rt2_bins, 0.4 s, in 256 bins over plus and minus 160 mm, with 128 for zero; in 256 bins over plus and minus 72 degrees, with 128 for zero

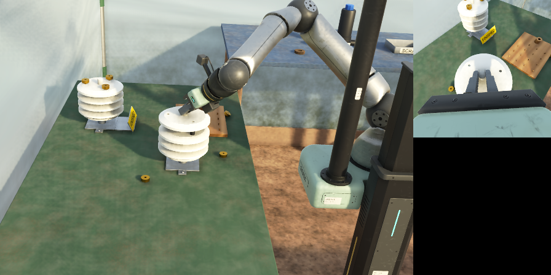R 39 587 180, 51 51 -69, 71 -70 0, 16. Base. Camera -1235 608 774, 88 -6 -47, -3 -100 6

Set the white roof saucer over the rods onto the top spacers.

0 128 128 125 128 128 128 255 128 128 128
